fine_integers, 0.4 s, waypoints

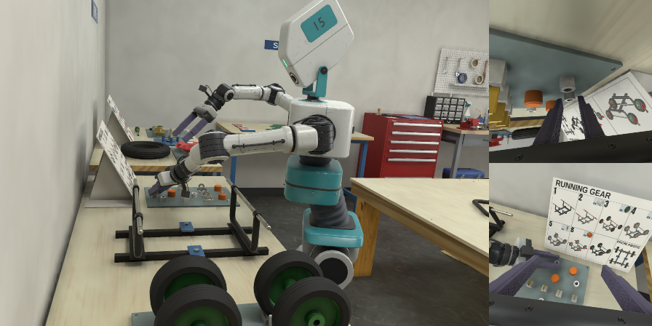R 579 -144 241, 59 39 -71, 55 -84 0, 128. L 644 -45 27, 65 -49 -58, 60 80 -1, 31. Base. Camera 105 1524 533, 12 -97 -22, -99 -14 8
57928,-14425,24056,-26011,-7799,-10809,12800,64396,-4491,2748,6888,20977,-3684,3078,0,0,0

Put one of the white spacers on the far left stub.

57919,-14425,24084,-26009,-7802,-10812,12800,64409,-4383,1997,6885,20962,-3667,3078,-2,0,2
